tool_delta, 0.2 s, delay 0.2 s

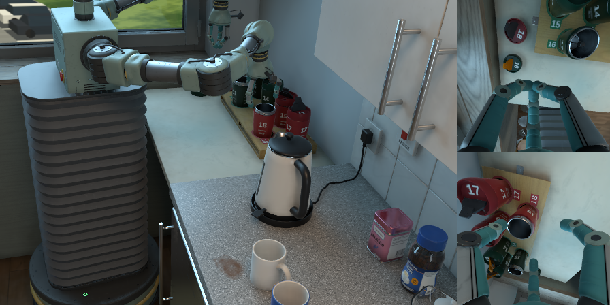R 154 759 1689, 10 98 20, -99 9 4, 97, tips 0 -57 147, 49 28 147, -49 28 147. L 5 728 2085, 0 100 0, 81 0 -58, 0, tips 0 5 146, 8 -5 146, -8 -5 147. Base. Camera 1827, 3 51 86, 100 -6 0

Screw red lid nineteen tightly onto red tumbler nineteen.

R500501500500499500499t500500500i500500500m500500500 L500500500500500500501t500497499i495502499m504502498 B504501577
